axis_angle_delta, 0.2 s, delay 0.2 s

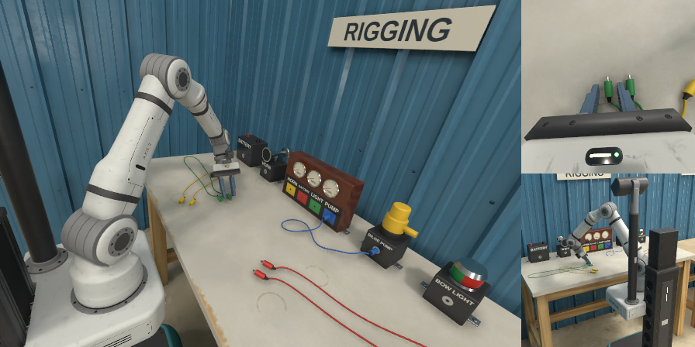R 478 184 20, -2 -53 -85, -100 3 0, 30. Base. Camera 81 -526 497, 55 72 -42, 82 -55 13

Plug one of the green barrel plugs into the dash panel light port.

position: 0.0 0.0 -0.3; rotation: 0.77 0.63 0.10 0.3; gripper: 3.0
